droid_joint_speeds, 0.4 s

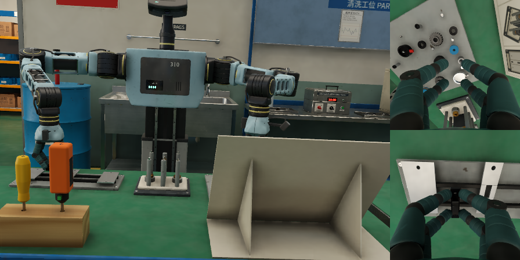R joints 101 78 -120 113 84 -71 -57, 405 -354 49, 0 0 -100, -4 100 0, 9, tips 18 -12 130, 19 13 130, -19 13 130, -19 -12 130. L joints 81 54 -81 88 -95 91 10, 524 294 126, 0 0 -100, 92 -40 0, 19, tips 18 17 131, 19 -18 131, -19 -18 131, -19 17 131. Torso joints 740. Base. Camera 1563 62 415, -98 4 -19, 4 100 5

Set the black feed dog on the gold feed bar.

[-0.01, -0.44, 0.17, 0.18, 0.08, -0.11, 0.62, 1.00, 0.000, 0.000, 0.000, 0.000, 0.000, 0.000, 0.000, 0.000, 0.000, 0.000, 0.000, 0.000, 0.00, 0.00, 0.00, 0.00, 0.00, 0.00, 0.00, 0.83, 0.000, 0.000, 0.000, 0.000, 0.000, 0.000, 0.000, 0.000, 0.000, 0.000, 0.000, 0.000, 0.000, 0.000, 0.000, 0.000]
